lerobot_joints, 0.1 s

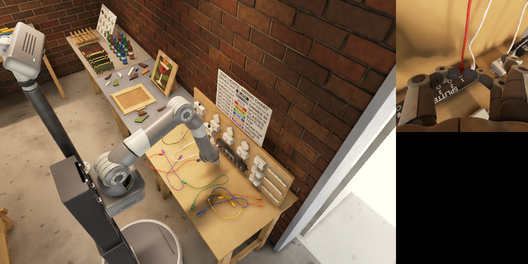R joints -5 64 -8 102 -46 -42 -3, 695 89 922, 50 41 -77, 8 86 50, 5, tips 0 -16 159, 30 95 176, 0 12 160, -30 95 177. Torso joints 986. Base. Camera 19 -713 2280, 38 56 -74, 83 -56 0
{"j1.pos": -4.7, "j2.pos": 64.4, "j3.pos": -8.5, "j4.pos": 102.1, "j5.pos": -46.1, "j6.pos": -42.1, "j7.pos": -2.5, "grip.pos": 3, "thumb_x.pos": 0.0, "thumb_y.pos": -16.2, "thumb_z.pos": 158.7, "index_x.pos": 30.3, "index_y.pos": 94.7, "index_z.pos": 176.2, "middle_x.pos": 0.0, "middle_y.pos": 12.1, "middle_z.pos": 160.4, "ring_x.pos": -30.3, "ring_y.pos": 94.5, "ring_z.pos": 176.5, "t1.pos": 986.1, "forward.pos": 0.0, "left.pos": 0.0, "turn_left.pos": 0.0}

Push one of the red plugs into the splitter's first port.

{"j1.pos": -1.7, "j2.pos": 68.0, "j3.pos": -7.7, "j4.pos": 96.0, "j5.pos": -55.7, "j6.pos": -44.1, "j7.pos": 2.5, "grip.pos": 0, "thumb_x.pos": 0.0, "thumb_y.pos": 0.8, "thumb_z.pos": 147.5, "index_x.pos": 30.3, "index_y.pos": 94.4, "index_z.pos": 176.3, "middle_x.pos": 0.0, "middle_y.pos": -13.7, "middle_z.pos": 142.5, "ring_x.pos": -30.3, "ring_y.pos": 94.5, "ring_z.pos": 176.5, "t1.pos": 986.2, "forward.pos": 0.1, "left.pos": 0.0, "turn_left.pos": 0.0}
